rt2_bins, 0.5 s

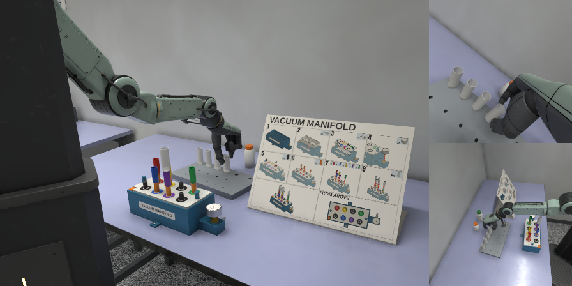R 442 -616 80, 3 -6 -100, 51 -86 7, 22, tips 19 28 148, 20 85 150, 8 53 89, -13 49 80. Base. Camera -722 -107 545, 88 -35 -31, -39 -92 -6

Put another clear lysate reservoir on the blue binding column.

0 129 128 128 128 128 128 233 128 133 128 128 122 128 128 128 128 128 128 128 128 128 128
